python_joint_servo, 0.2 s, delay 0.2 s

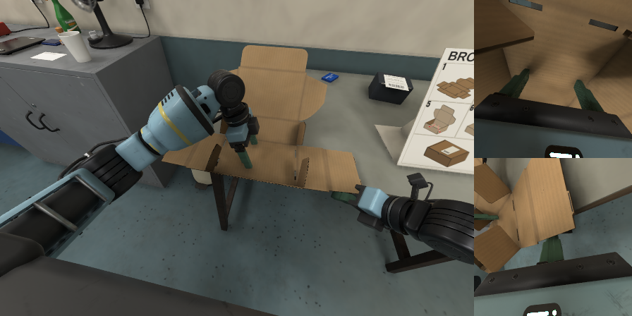R joints 76 67 -60 131 47 -46 80, 492 -202 793, 57 46 -68, -1 -82 -57, 0. L joints 95 16 -51 82 69 -97 141, 581 44 818, -1 -34 -94, 100 -3 0, 89. Torso joints 315. Base. Head 11 49. Camera 218 15 1212, 64 13 -76, 20 -98 0
right.servo_j([1.329, 1.173, -1.056, 2.291, 0.822, -0.810, 1.395])
right.gripper.move(0.000)
left.servo_j([1.660, 0.272, -0.895, 1.423, 1.210, -1.700, 2.467])
left.gripper.move(0.089)
torso.move(0.315)
base.move(0.000, 0.000, 0.000)
head.move(0.197, 0.862)

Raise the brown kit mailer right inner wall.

right.servo_j([1.459, 1.138, -1.003, 2.312, 1.010, -0.900, 1.390])
left.servo_j([1.651, 0.270, -0.899, 1.418, 1.208, -1.692, 2.460])
